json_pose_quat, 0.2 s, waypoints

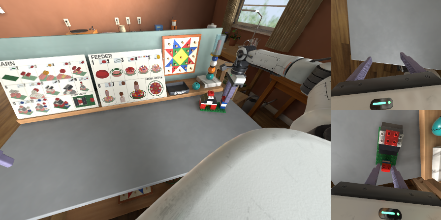R 357 -681 80, 0 0 -100, 72 -70 0, 42. L 537 299 164, 0 0 -100, -12 -99 0, 106. Base. Head -37 44. Camera 136 -50 510, 58 -44 -69, -60 -80 0
{"right": {"position": [0.357, -0.681, 0.080], "rotation": [0.001, 0.921, 0.388, 0.001], "gripper": 0.042}, "left": {"position": [0.537, 0.299, 0.164], "rotation": [0.000, 0.998, -0.058, 0.001], "gripper": 0.106}, "base": [0.000, 0.000, 0.000], "head": [-0.648, 0.761]}

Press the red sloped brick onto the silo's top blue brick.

{"right": {"position": [0.355, -0.682, 0.098]}}
